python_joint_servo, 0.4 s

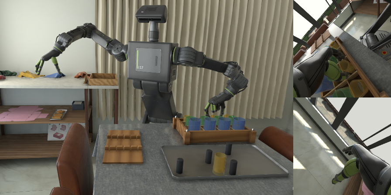R joints 31 120 -37 119 77 -54 63, 354 -524 1008, 0 0 -100, 78 -63 0, 96, tips 15 -12 123, 21 106 124, 4 106 125, -13 107 122, -28 104 102. L joints 110 131 -118 120 109 -80 -81, 166 421 837, -1 0 -100, -36 93 0, 49, tips 15 -13 125, 24 -78 126, 6 -77 125, -10 -43 57, -22 -41 52. Torso joints 375. Base. Camera 1437 520 1219, -91 -35 -24, -37 93 4
right.servo_j([0.536, 2.088, -0.645, 2.081, 1.352, -0.951, 1.105])
right.gripper.move(0.096)
right.move_thumb(0.015, -0.012, 0.123)
right.move_index(0.021, 0.106, 0.124)
right.move_middle(0.004, 0.106, 0.125)
right.move_ring(-0.013, 0.107, 0.122)
right.move_little(-0.028, 0.104, 0.102)
left.servo_j([1.927, 2.293, -2.056, 2.098, 1.902, -1.391, -1.407])
left.gripper.move(0.049)
left.move_thumb(0.015, -0.013, 0.125)
left.move_index(0.024, -0.078, 0.126)
left.move_middle(0.006, -0.077, 0.125)
left.move_ring(-0.010, -0.043, 0.057)
left.move_little(-0.022, -0.041, 0.052)
torso.move(0.375)
base.move(0.000, 0.000, 0.000)

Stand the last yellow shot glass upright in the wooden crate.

right.servo_j([0.534, 2.086, -0.640, 2.080, 1.354, -0.954, 1.104])
left.servo_j([1.960, 2.199, -1.955, 2.091, 1.930, -1.352, -1.145])
left.gripper.move(0.052)
left.move_thumb(0.016, -0.012, 0.125)
left.move_index(0.024, -0.080, 0.126)
left.move_middle(0.006, -0.081, 0.125)
left.move_ring(-0.010, -0.040, 0.065)
left.move_little(-0.021, -0.039, 0.057)
